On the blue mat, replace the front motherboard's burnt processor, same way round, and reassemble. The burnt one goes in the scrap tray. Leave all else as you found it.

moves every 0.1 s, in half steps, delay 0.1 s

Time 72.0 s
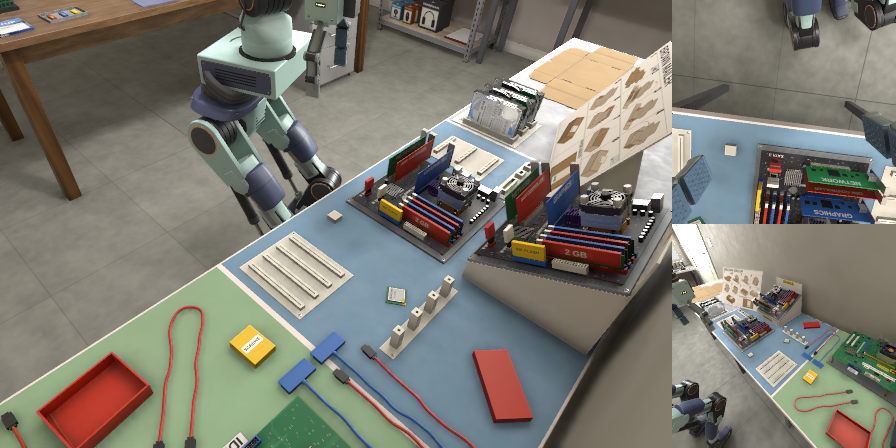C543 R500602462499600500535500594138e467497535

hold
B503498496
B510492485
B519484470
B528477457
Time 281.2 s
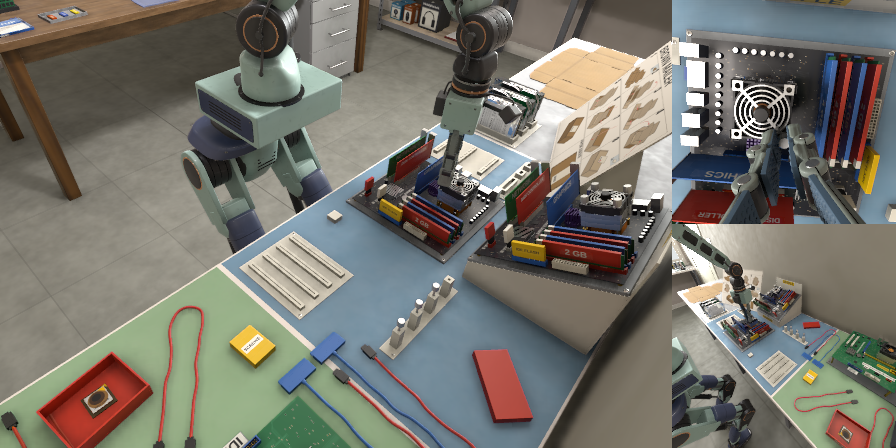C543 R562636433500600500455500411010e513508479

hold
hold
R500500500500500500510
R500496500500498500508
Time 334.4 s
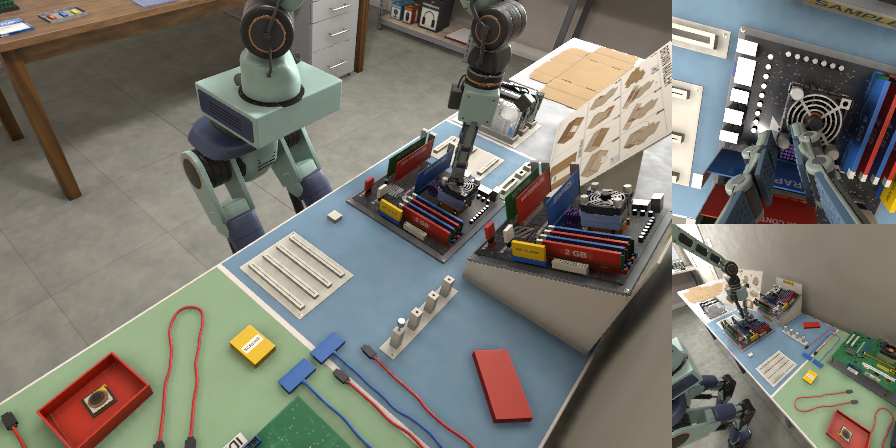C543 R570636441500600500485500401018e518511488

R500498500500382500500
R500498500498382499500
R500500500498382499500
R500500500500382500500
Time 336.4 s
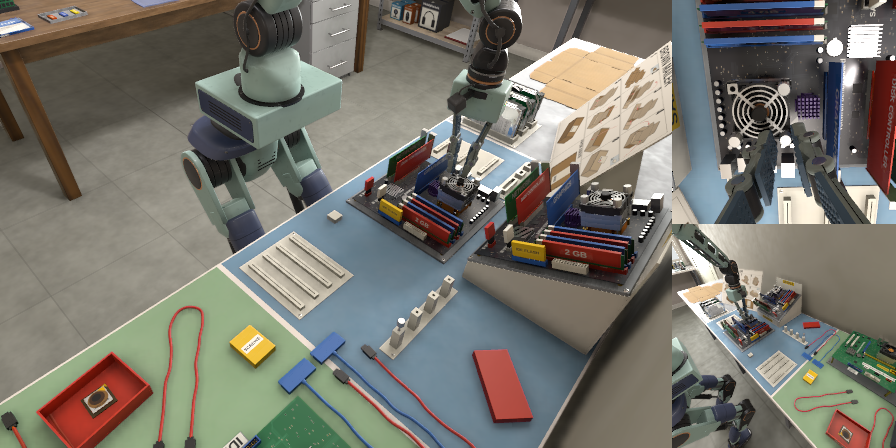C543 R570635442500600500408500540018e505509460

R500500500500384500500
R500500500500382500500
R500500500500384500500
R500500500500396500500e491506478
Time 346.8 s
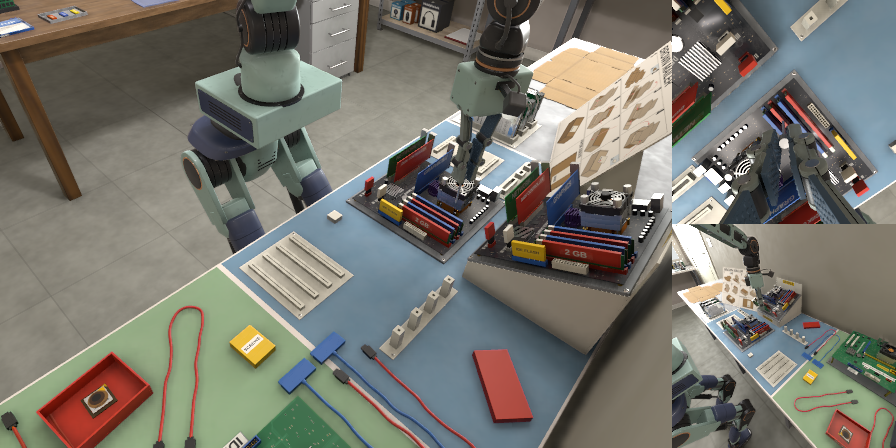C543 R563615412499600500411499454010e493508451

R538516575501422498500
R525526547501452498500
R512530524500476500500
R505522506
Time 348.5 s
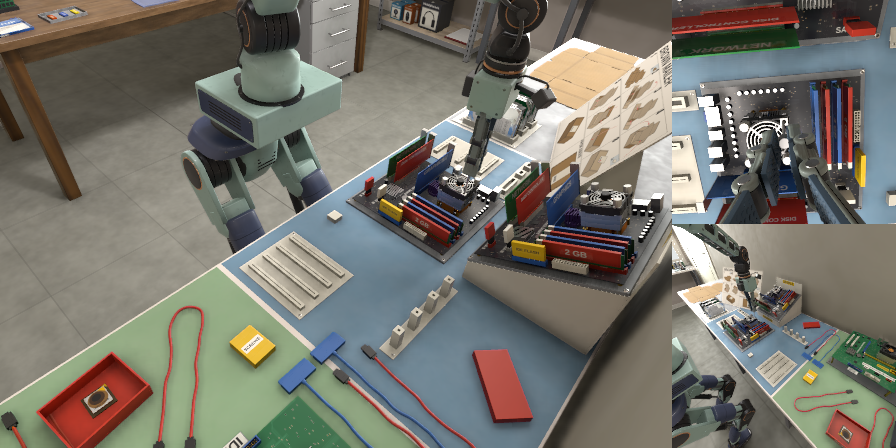C543 R571623425500600500446500416010e497511449

hold
hold
R500508500
R500516500
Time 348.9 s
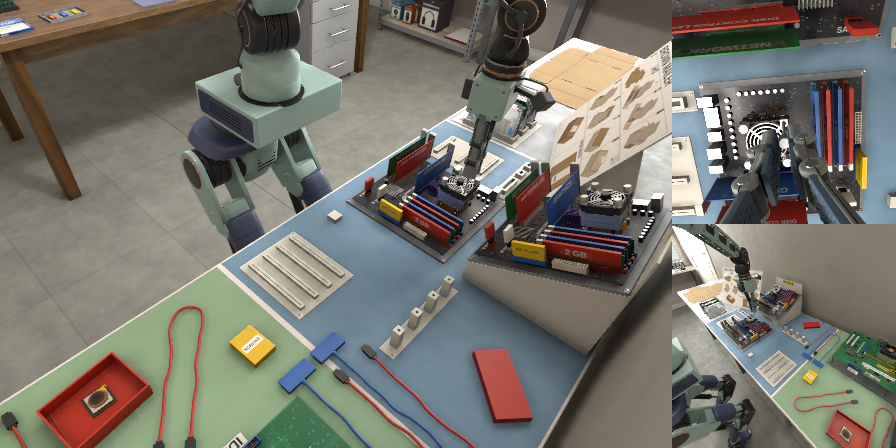C543 R571624425500600500446500416010e497511449

R500520500
R500518500
R500520500
R500520500
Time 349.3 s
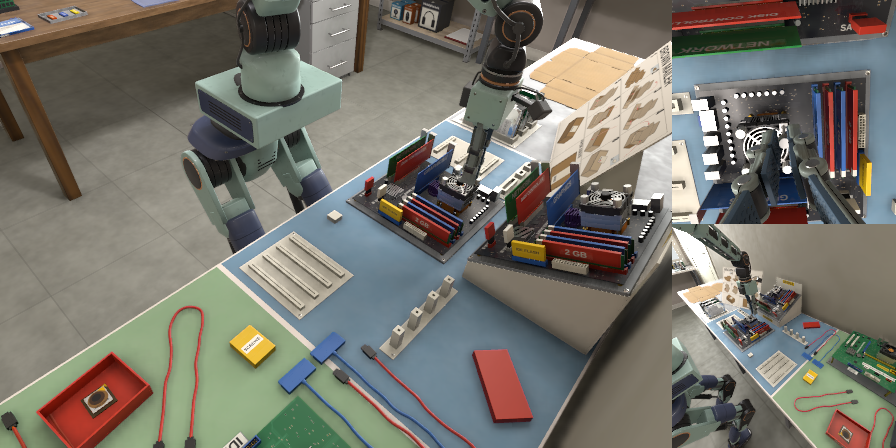C543 R571628425500600500446500416010e498512448

R500518500
R500516500
R500518500
R500518500
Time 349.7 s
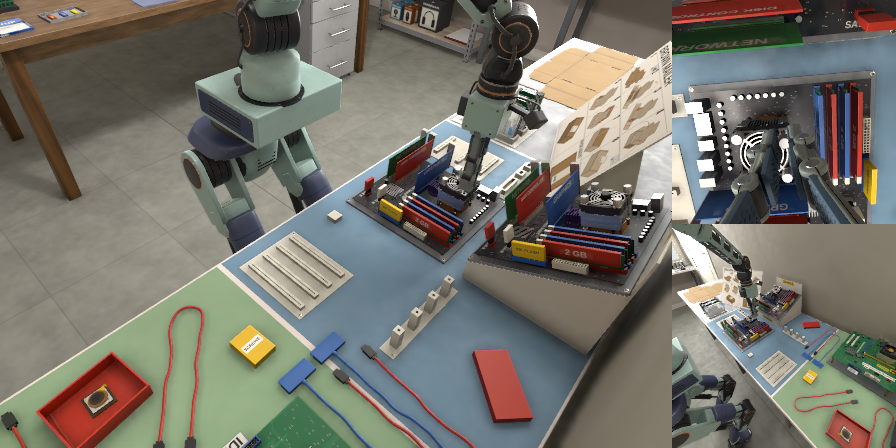C543 R570632425500600500446500416010e499513446

R500516500
R500512500
hold
hold
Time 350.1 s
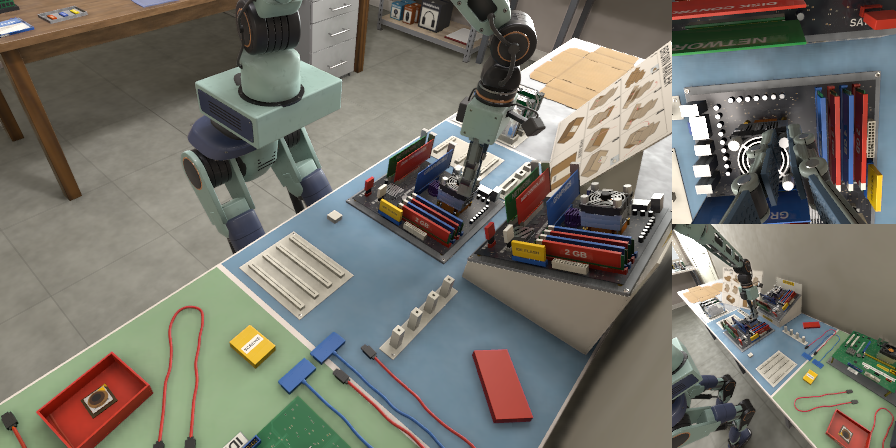C543 R571635425500600500446500416010e501514445

R497506500500516500500
R497506500500536500500
R497506500500570500500
R498504499500600500500
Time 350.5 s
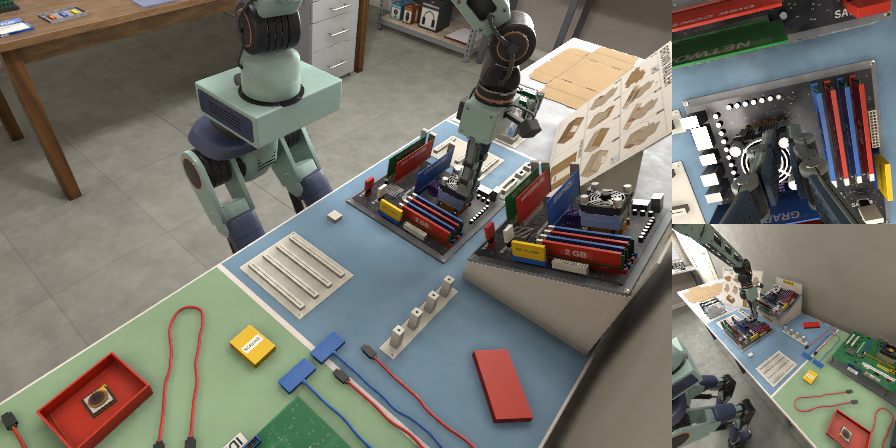C543 R571635425500600500430500428010e501514446

R500504500500616500500
R500504500501618498500
R500504500501618498500e520494533
R500504500501620498500
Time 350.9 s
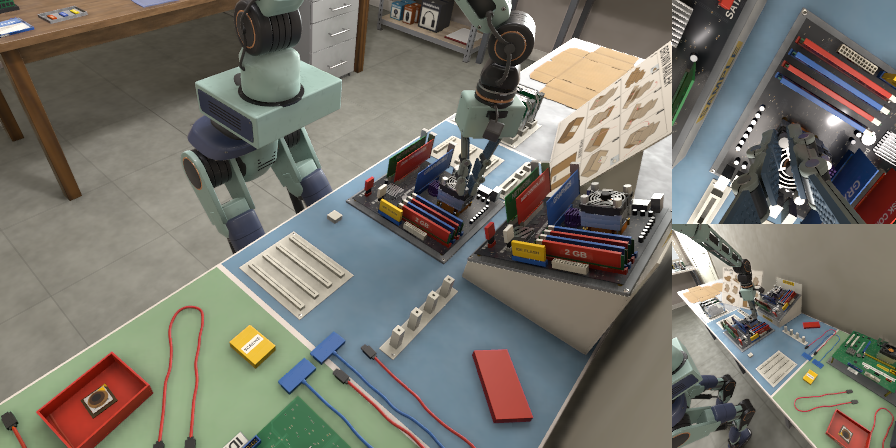C543 R570635425500600500400500506010e504512452

R500504500501618498500
R502504501501618498500
R502504501501618498500
R503504500501618498500
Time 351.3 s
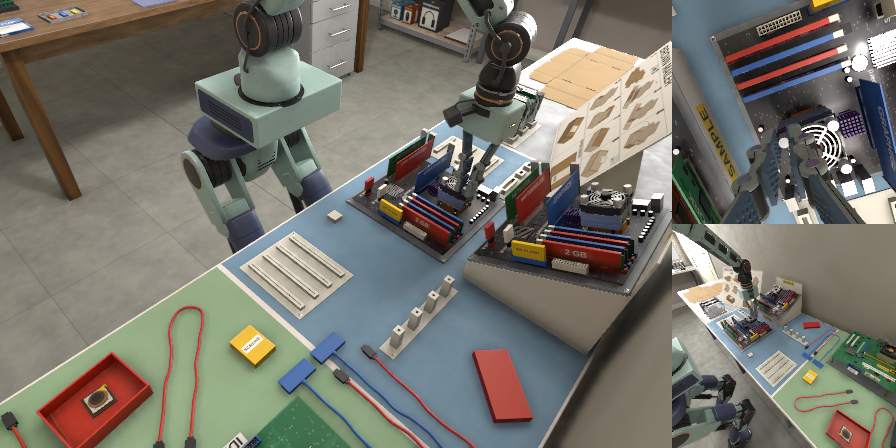C543 R570635425500600500442500581010e508511458

R503504500501620498500
R503504500501620498500
R503504500501620498500
R502504497501620498500
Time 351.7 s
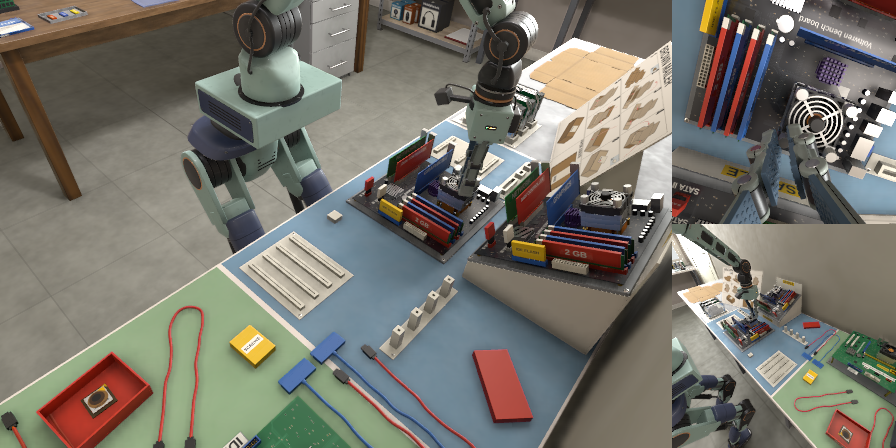C543 R570635425500600499527501596010e511511464

R502504497501618498500
R502504497501620498500
R502504497501620498500
R502504497501620498500
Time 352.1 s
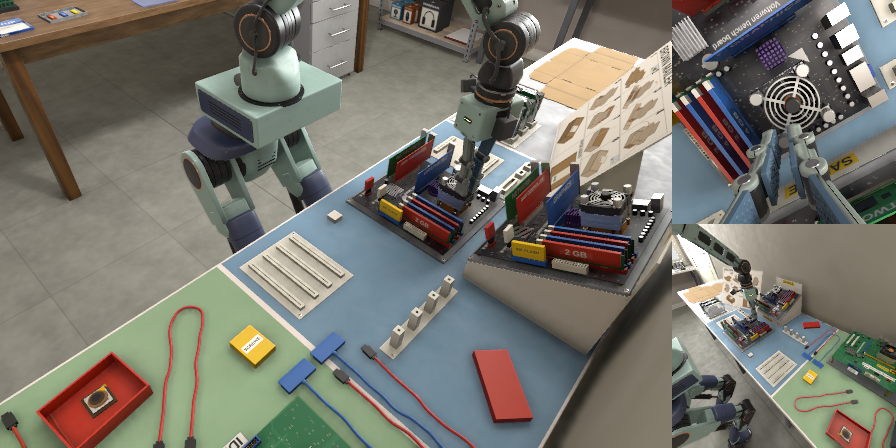C543 R570635425500600500592500540010e515512469

R501504496501618498500e524508528
R501504496501618498500
R501502496500620500500
R501502496500620500500
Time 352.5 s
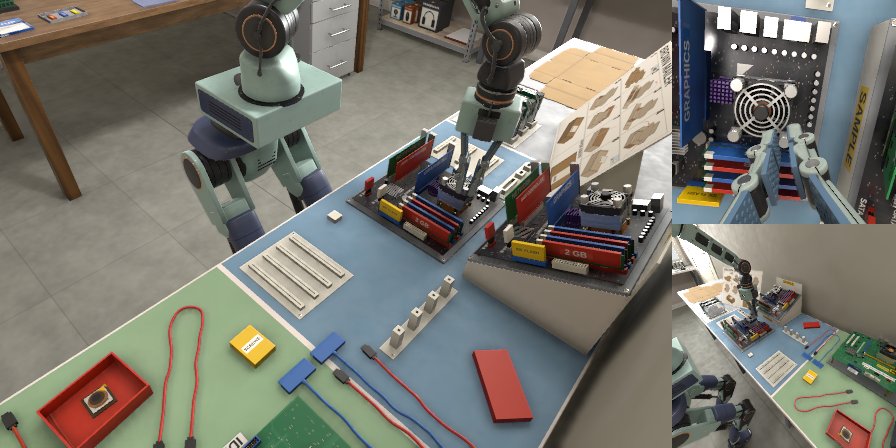C543 R570635425500600500588500453010e519513475

R500500497500618500500
R500500497502620501500
R500498497502620501500
R500498497500616500500
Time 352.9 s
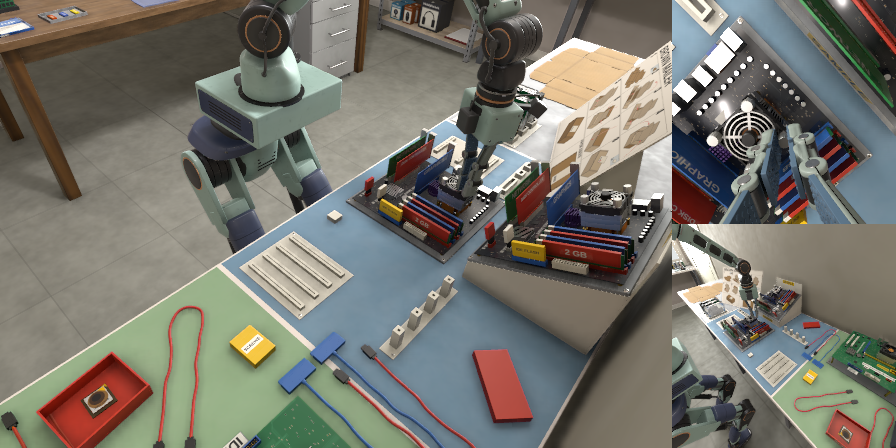C543 R570635425500600500519500402010e523515480

R500496497500606500500
R500496497502588501500
R500496497500552500500
R498496499500516500500
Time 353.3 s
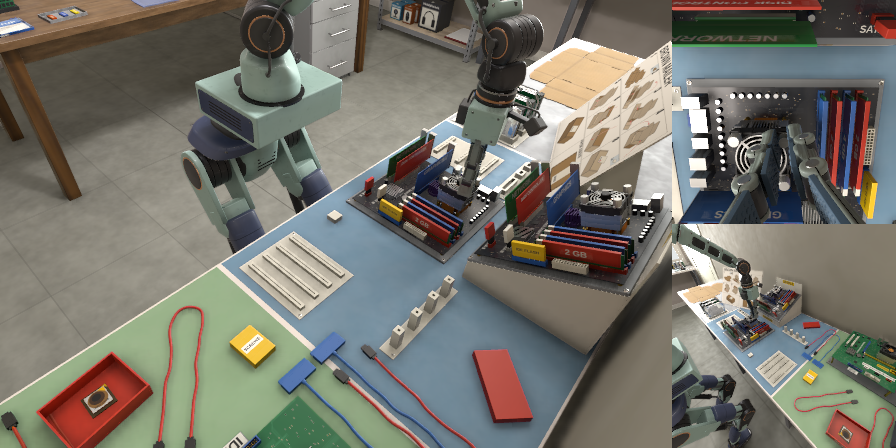C543 R570635425500600500449500414010e528518486

hold
hold
R498496499500484500510
R498496499500464500508
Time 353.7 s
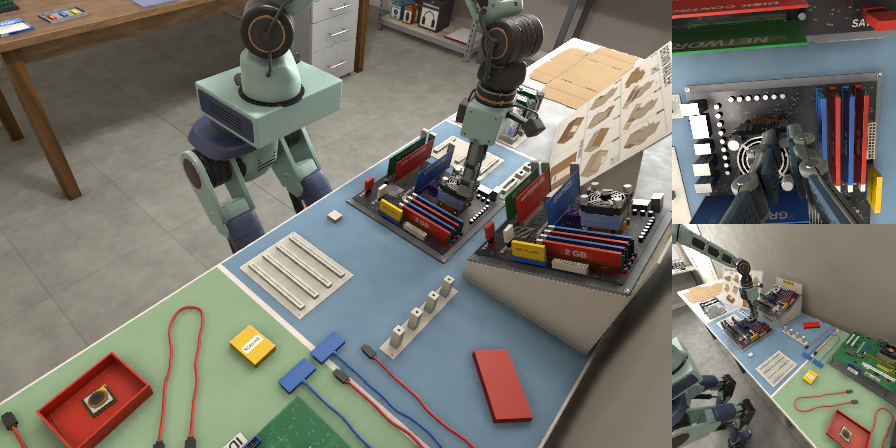C543 R570635425500600500448500415011e528518487

R500498500500430500500
R502500501500400500500
R500500500498384499500
R500500500498382499500
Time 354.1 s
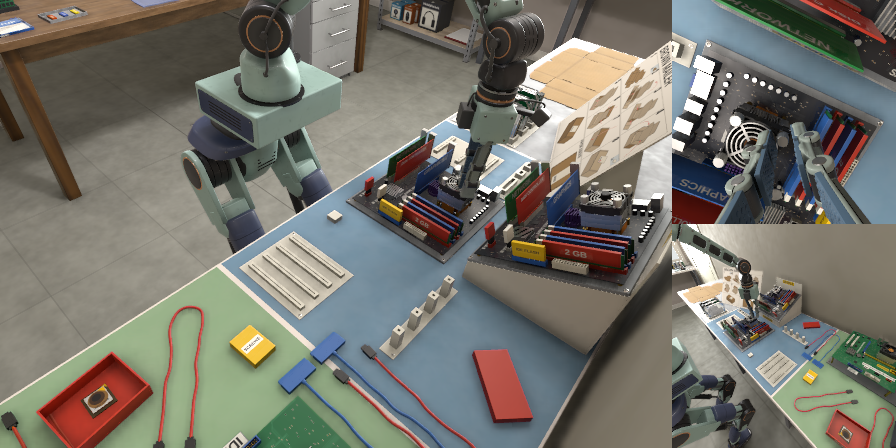C543 R570634424500600500505500400018e525516483

R500500500498382499500
R500500500500382500500
R499500502499384502500
R502500501498384499500
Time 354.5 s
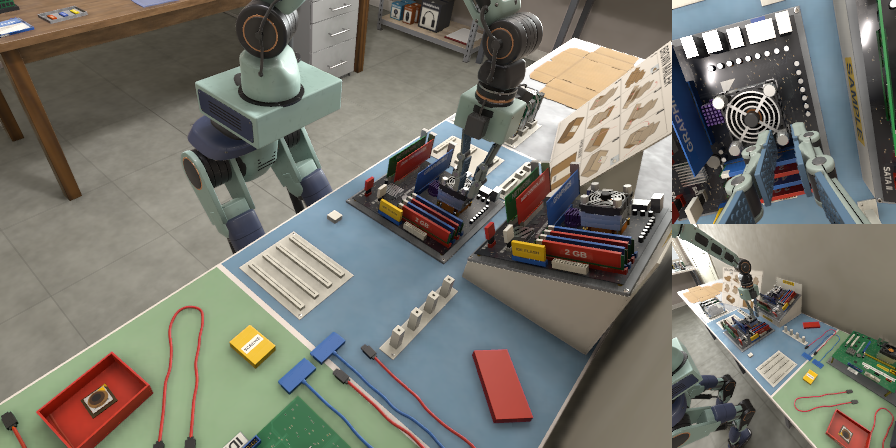C543 R570635425500600500581500441018e520513476

R500500500500384500500
R498500499500382500500
R500500500500382500500
R500500500500384500500
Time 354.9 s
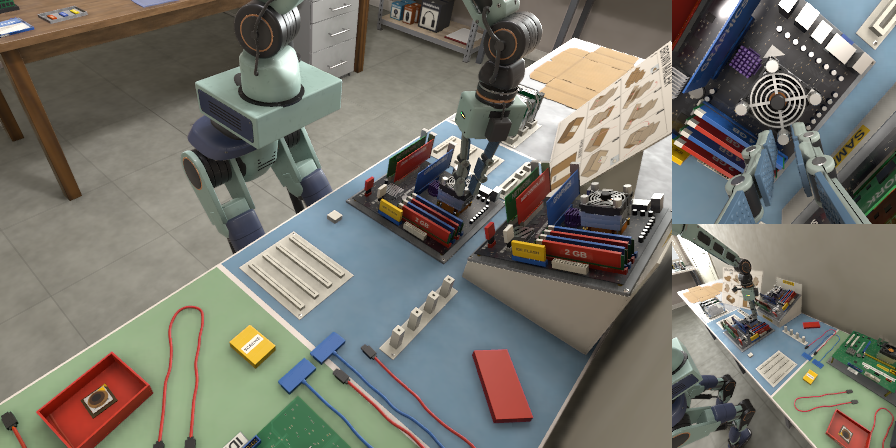C543 R570635425500600500597500526018e516512470

R500500500498382499500
R500500500498380499500
R500500500499382502500
R500502500499384502500
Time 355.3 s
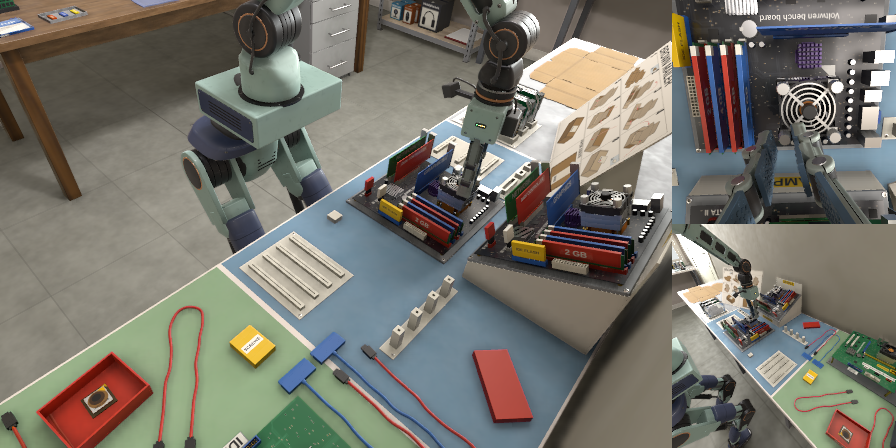C543 R570635425500600500540500592018e512511465

R500502500500384500500e489500481
R500500500500384500500
R502500501500380500500
R500502500500380500500
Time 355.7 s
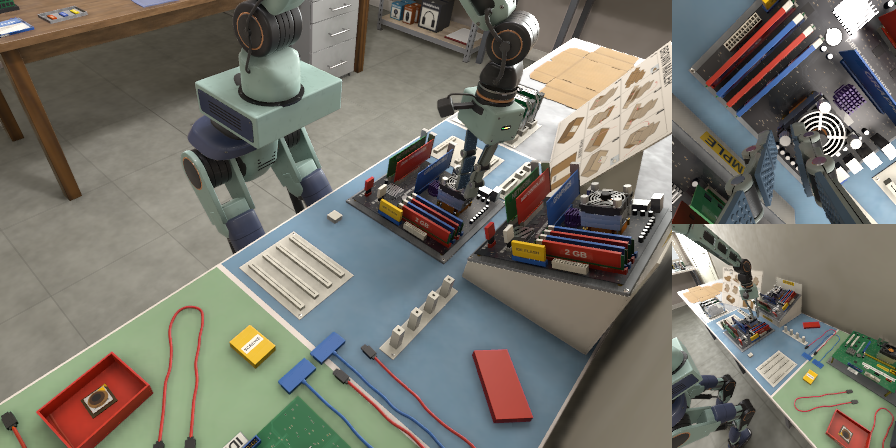C543 R570635425500600500454500589018e510511461

R500502500500382500500
R500500500497384500500
R500500500497384500500
R499500502500382500500
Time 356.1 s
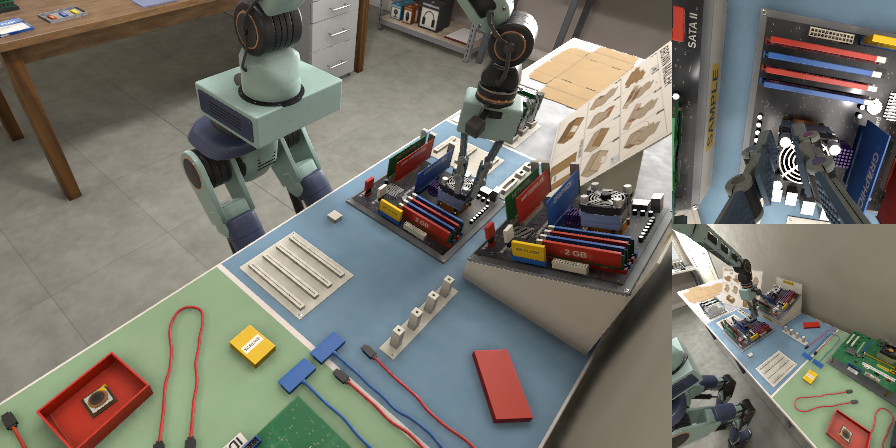C543 R571635425500600500402500520018e506512455

R500502500502384501500
R500502500500384500500
R500500500500394500500
R500500500500414500482
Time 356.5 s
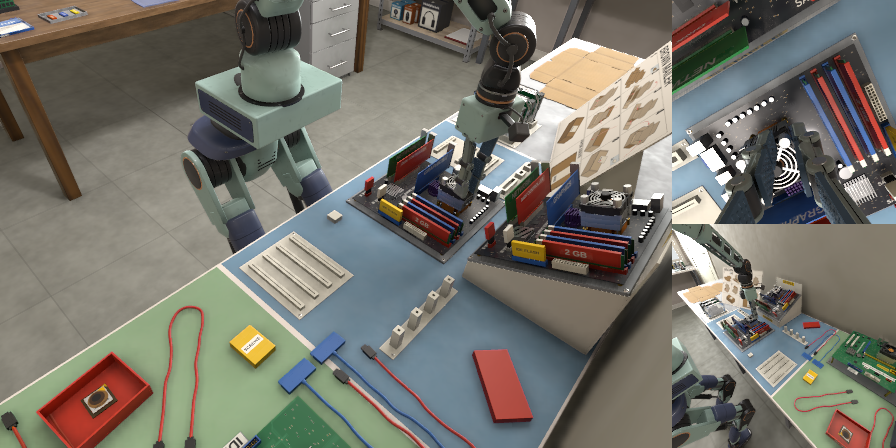C543 R571635425500600500422500438018e503513449

R500500500500462500500
R500500500500516500500
R498500499500566500500
R498500499500600500500
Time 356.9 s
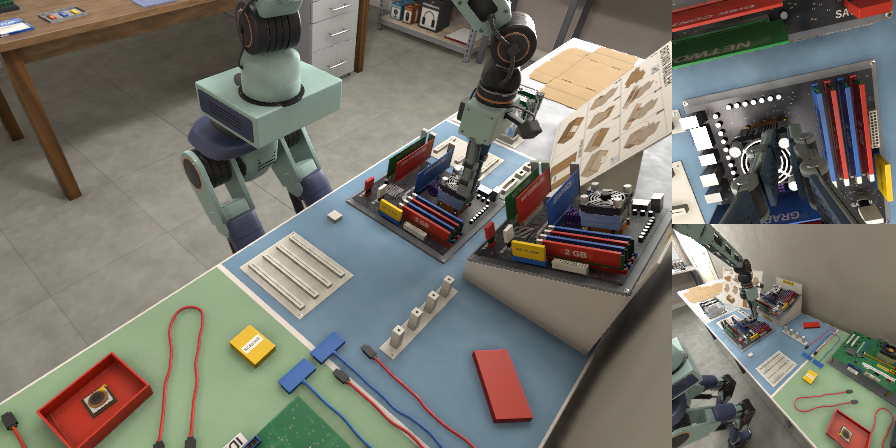C543 R571635425500600500430500428011e502514446

R500500500500616500500
R500498500500620500500
R500498500500618500500
R500498500500618500500
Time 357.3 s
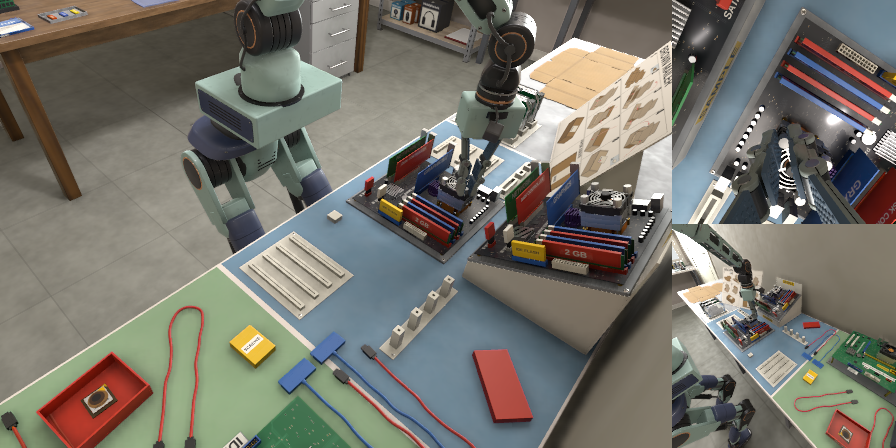C543 R570635425500600500400500506010e505513452

R500498500501618498500
R503498500501618498500
R503498500500620500500e520498533
R503498500500618500500
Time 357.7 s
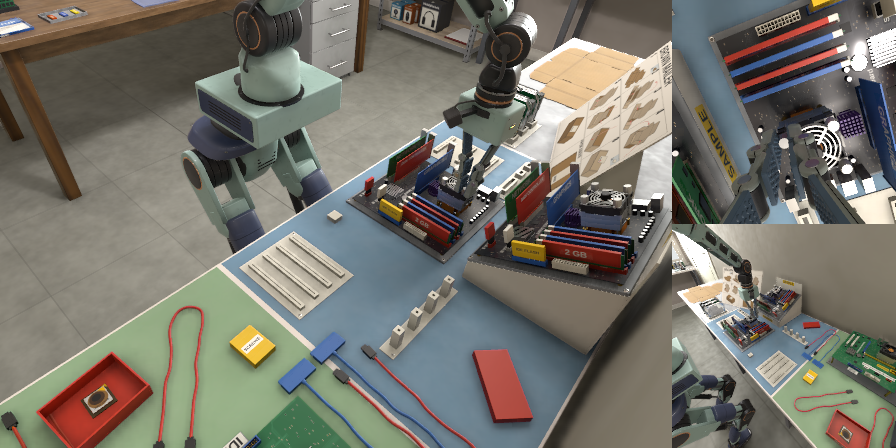C543 R570635425500600500442500581010e508512457

R503498500500618500500
R504498498500616500500
R504498498501616498500
R502498497501618498500
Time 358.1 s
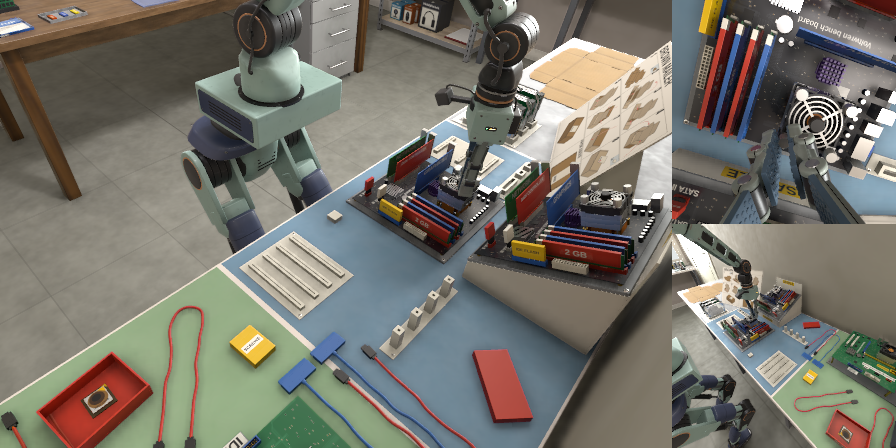C543 R570635425499600500527500596010e512511464

R502498497500618500500
R502500497500618500500
R502500497498618499500
R502500497500618500500
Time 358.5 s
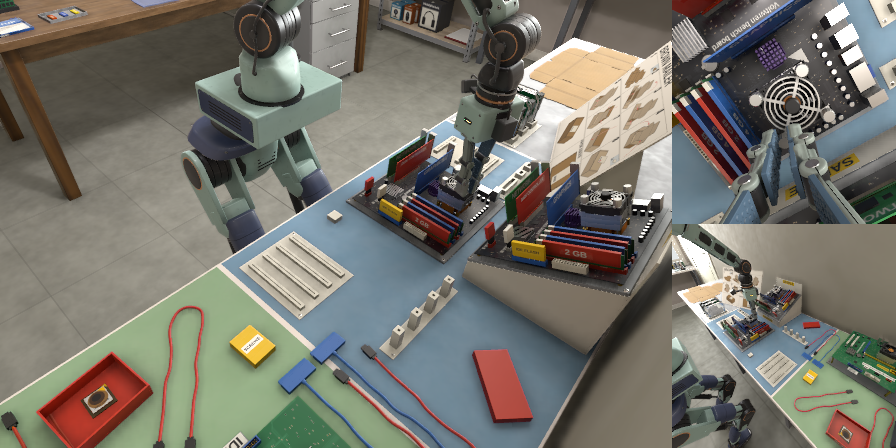C543 R570635425500600501592500539010e515512469

R501500496500616500500
R501500496500618500500
R501500496500618500500e523508533
R501500496500620500500
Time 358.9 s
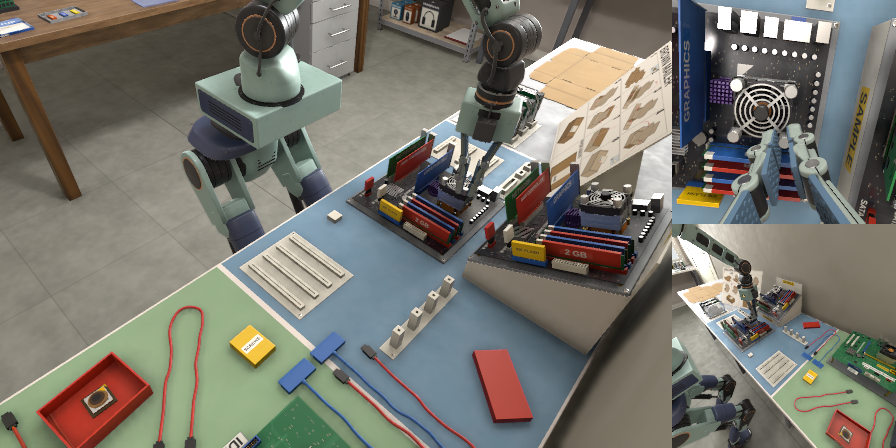C543 R570635425500600501593500464010e519513474

R501500496499618502500
R500500497499616502500
R500500497502618501500
R500500497502614501500
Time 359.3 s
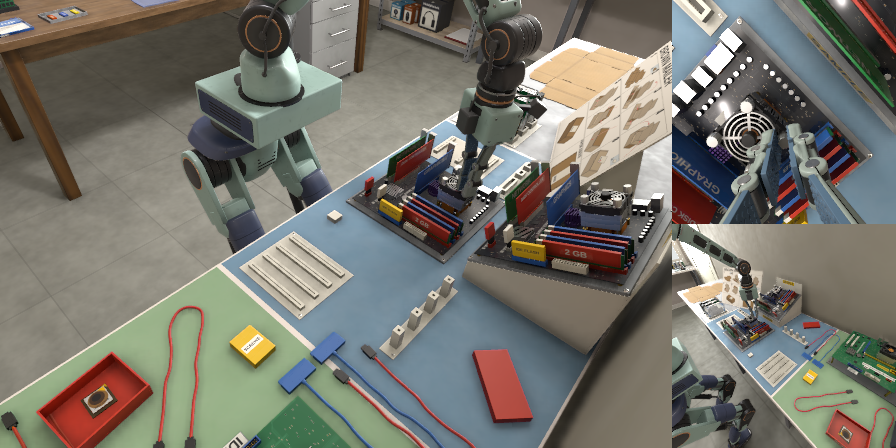C543 R570635425500600500519500402010e524515481

R500500497502604501500
R500500497500588503500
R498500499499554502500
R498500499500518500500
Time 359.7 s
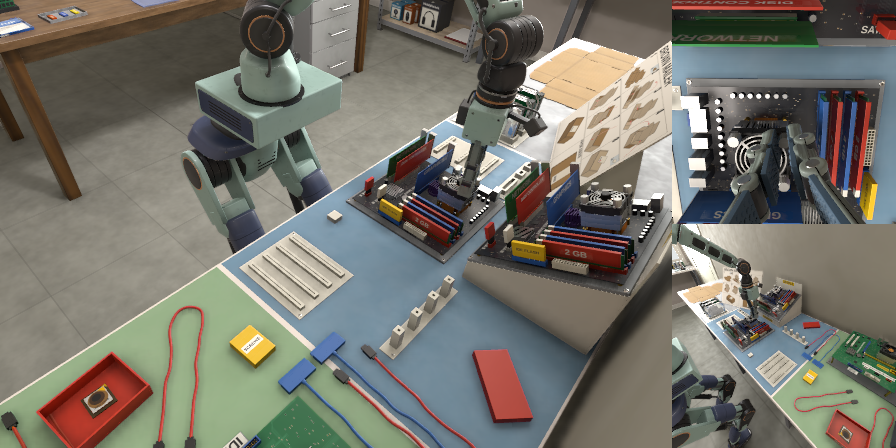C543 R570635425500600500449500414010e528518486

hold
hold
R498500499500484500510
R498500499500464500508
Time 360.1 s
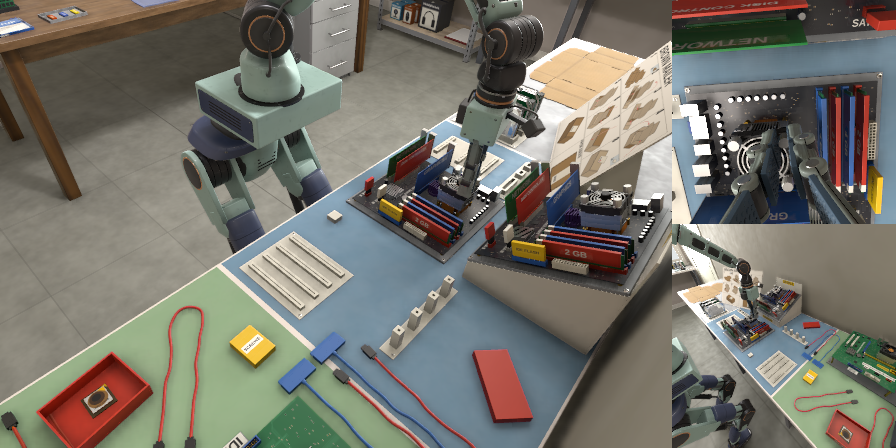C543 R570635425500600500448500415010e529518487

R500500500500430500500
R500500500500398500500
R500500500498384499500
R500500500498382499500
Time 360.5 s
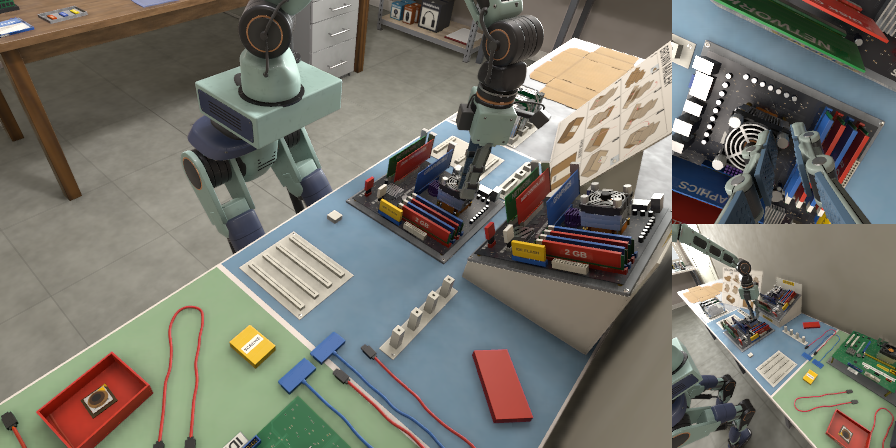C543 R570635424500600500505500400018e526516483

R500500500498382499500
R500500500500382500500
R500498500500384500500
R500500500498382499500
